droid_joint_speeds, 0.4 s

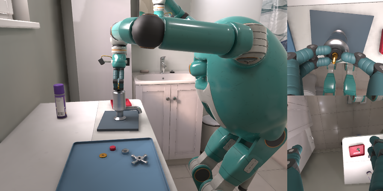R joints -59 105 124 124 -52 111 142, 275 -343 329, 0 0 -100, 0 100 0, 126, tips 0 -75 146, 12 74 147, -12 74 147. L joints 116 41 -76 95 -87 94 -13, 492 25 140, 4 9 -100, -3 -100 -9, 17, tips 0 19 130, 12 -15 131, -12 -15 130. Torso joints 400. Base. Camera 469 931 374, -8 -96 -28, -100 9 0

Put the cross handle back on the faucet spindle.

[0.00, 0.00, 0.00, 0.00, 0.00, 0.00, 0.00, 0.00, 0.000, 0.000, 0.000, 0.000, 0.000, 0.000, 0.000, 0.000, 0.000, 0.00, 0.00, 0.00, 0.00, 0.00, 0.00, 0.00, 0.74, 0.000, 0.012, 0.000, 0.000, -0.018, 0.000, 0.000, -0.020, 0.000, 0.000, 0.000, 0.000, 0.000]
